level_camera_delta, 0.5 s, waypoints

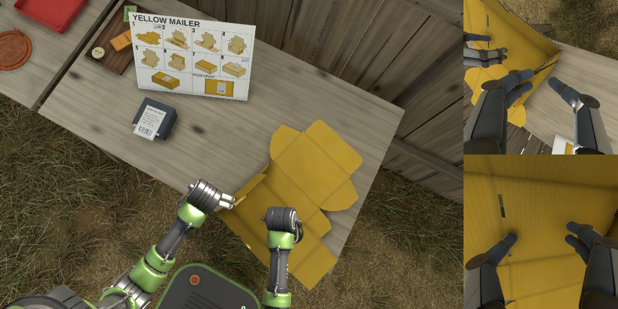R 164 1298 103, -16 97 18, -77 -23 59, 78, tips 0 -47 146, 12 48 147, -12 47 147. L -21 1227 182, 47 88 -1, -82 45 36, 23, tips 0 21 145, 12 -20 146, -12 -20 147. Base. Camera 2179, 0 96 27, 100 0 0

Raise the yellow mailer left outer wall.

R502497496510500517502t500497500i500500500m500500500 L553497551512515538501t500500500i500500501m500499500 B500500500
